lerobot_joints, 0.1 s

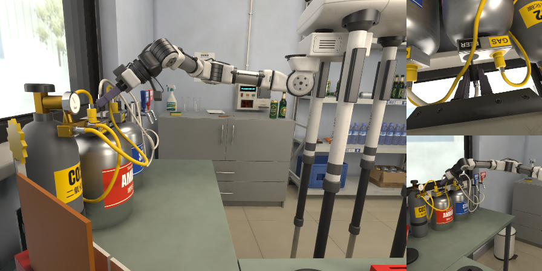R joints 4 95 -85 84 49 -69 63, 856 421 331, 72 30 -63, -40 92 -2, 20. Torso joints 685. Base. Camera 465 1021 390, 16 -96 -22, -99 -17 3
{"j1.pos": 4.5, "j2.pos": 94.5, "j3.pos": -85.2, "j4.pos": 84.3, "j5.pos": 49.4, "j6.pos": -69.0, "j7.pos": 62.9, "grip.pos": 18, "t1.pos": 685.1, "forward.pos": 0.0, "left.pos": 0.0, "turn_left.pos": 0.0}

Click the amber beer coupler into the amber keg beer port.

{"j1.pos": 4.5, "j2.pos": 94.3, "j3.pos": -85.3, "j4.pos": 84.4, "j5.pos": 49.1, "j6.pos": -68.9, "j7.pos": 63.0, "grip.pos": 0, "t1.pos": 685.0, "forward.pos": -0.2, "left.pos": 0.0, "turn_left.pos": 0.0}
